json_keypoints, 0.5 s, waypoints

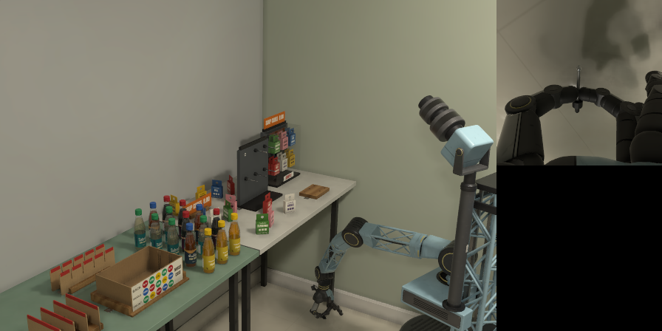R 826 13 44, 0 0 -100, -19 -98 0, 0, tips 0 -14 158, 30 111 168, 0 8 160, -30 111 168. Base. Camera -1148 2176 1901, 73 -60 -31, -63 -77 0
{"arm": {"points": [826.3, 12.6, 164.2, 828.2, 22.8, 44.3, 824.4, 3.2, 44.2], "thumb": [0.0, -14.0, 157.6], "index": [30.3, 111.0, 167.6], "middle": [0.0, 8.4, 160.0], "ring": [-30.3, 111.2, 167.6]}, "base": [0.0, 0.0, 0.000]}

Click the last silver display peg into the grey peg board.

{"arm": {"points": [776.5, 6.0, 220.5, 776.0, 16.4, 100.5, 775.4, -4.1, 100.5], "thumb": [0.0, -11.3, 156.4], "index": [30.3, 115.0, 164.6], "middle": [0.0, 3.7, 157.7], "ring": [-30.3, 114.2, 165.1]}}
